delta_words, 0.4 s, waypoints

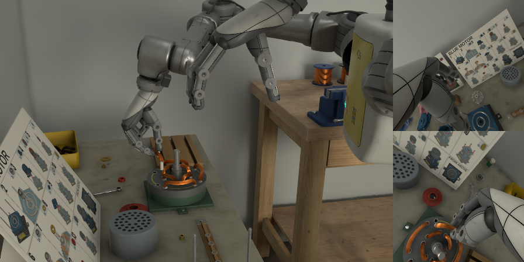R -104 431 1032, 41 91 9, -90 42 -14, 3, tips 17 40 135, 26 59 136, 7 59 135, -12 47 60. L 59 191 669, 0 100 0, 97 0 24, 104, tips 9 10 133, 25 -112 135, 6 -113 135, -11 -113 131. Base. Camera 566, 0 35 94, 100 0 0

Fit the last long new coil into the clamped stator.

R down 30 away 1 tipaway 0 close 3t500515495i498491497m500495498r500499500 L right 0 tipaway 0 B500500500
